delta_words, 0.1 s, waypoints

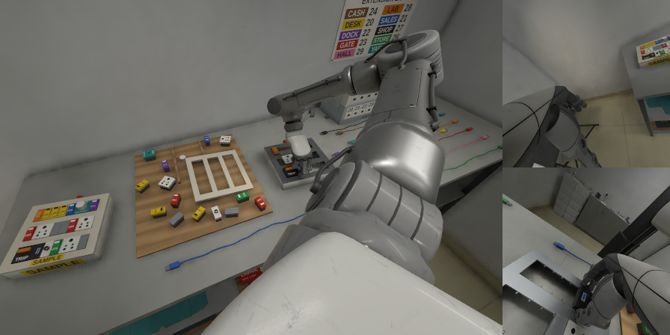R 180 580 558, 0 100 1, 28 1 -96, 41, tips 13 20 134, 26 76 135, 7 77 135, -11 47 60. L -622 332 -311, 0 100 0, 79 0 -61, 104, tips 9 10 133, 25 -112 135, 6 -113 135, -11 -113 131. Base. Head -52 46. Camera 642, 0 72 70, 100 0 0

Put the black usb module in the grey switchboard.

R left 1 up 1 away 3 tipaway 0 close 2t500500500i500500500m500500500r500500500 L away 1 B500500500 E501500
